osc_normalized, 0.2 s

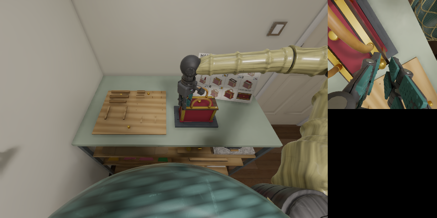R 582 -207 181, 0 -1 -100, -51 86 -1, 18. Base. Head -10 51. Camera 125 -14 727, 62 -11 -78, -17 -99 0

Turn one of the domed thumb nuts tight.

[0.005, 0.004, -0.003, 0.001, -0.002, 0.625, 0.67, 0.000, 0.000, 0.000, 0.000, 0.000]
